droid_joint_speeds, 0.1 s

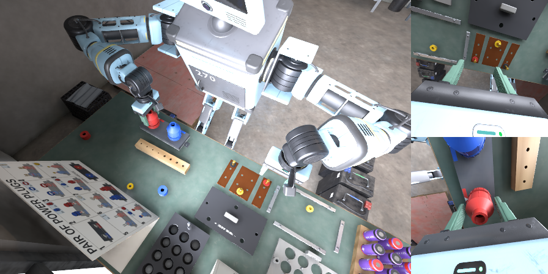R joints 121 49 -102 136 88 -82 -7, 345 -184 74, 0 0 -100, 100 6 0, 65. L joints 124 78 -85 126 -80 100 -131, 377 360 174, -1 -1 -100, 1 -100 1, 68. Torso joints 422. Base. Camera 686 270 754, -47 -25 -85, -51 86 3

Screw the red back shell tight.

[0.06, 0.01, -0.06, 0.02, -0.01, 0.06, -1.95, 0.41, 0.01, 0.00, 0.01, 0.00, 0.01, 0.01, 0.00, 0.38, -0.003, 0.000, 0.000, 0.00]
